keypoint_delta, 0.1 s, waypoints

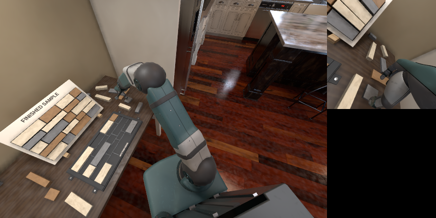R -296 664 619, 10 99 11, -76 0 65, 35, tips 15 12 124, 15 81 125, 6 43 74. Base. Camera 1573, 0 80 60, 100 0 0

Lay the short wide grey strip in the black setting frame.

R515508535503499495500499505t500499500i500500500m500500499 B501500500
